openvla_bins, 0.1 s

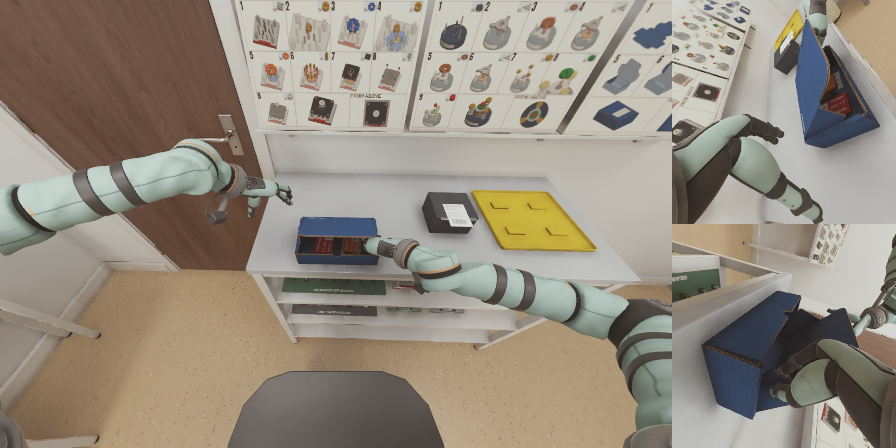R 98 31 587, 1 -32 95, -99 -10 -2, 0, tips 13 35 104, 18 45 105, 4 44 105. L -162 -40 554, -9 46 88, -89 37 -28, 81, tips 13 10 103, 18 -89 104, 4 -90 105. Base. Head 0 45. Camera 548, 0 -65 -76

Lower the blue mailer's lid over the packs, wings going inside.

128 128 128 128 128 128 0 128 128 128 128 128 128 128 128 128 134 124 132 117 120 127 255 128 128 128 128 128 128 128 128 128 128 128 128 128 128
